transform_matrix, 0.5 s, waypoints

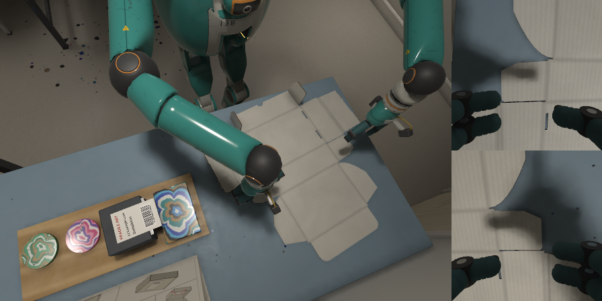R 612 -191 88, 6 13 -99, 0 -99 -13, 44, tips 0 -31 130, 12 30 131, -12 30 131. L 610 158 91, 8 -14 -99, -2 -99 13, 44, tips 0 31 129, 12 -30 131, -12 -30 131. Base. Camera 671 -354 742, -28 20 -94, 47 88 4
right matrix: 0.998 0.000 0.059 0.612 -0.008 -0.992 0.129 -0.191 0.059 -0.129 -0.990 0.088; gripper: 0.044; thumb: 0.000 -0.031 0.130; index: 0.012 0.030 0.131; middle: -0.012 0.030 0.131
left matrix: 0.997 -0.016 0.079 0.610 -0.005 -0.991 -0.136 0.158 0.080 0.135 -0.988 0.091; gripper: 0.044; thumb: 0.000 0.031 0.129; index: 0.012 -0.030 0.131; middle: -0.012 -0.030 0.131
base: 0.000 0.000 0.000

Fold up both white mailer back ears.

right matrix: 0.999 -0.002 0.053 0.612 -0.008 -0.992 0.130 -0.186 0.052 -0.130 -0.990 0.000; gripper: 0.045
left matrix: 0.997 -0.015 0.076 0.609 -0.005 -0.991 -0.135 0.168 0.077 0.134 -0.988 0.003; index: 0.012 -0.031 0.131
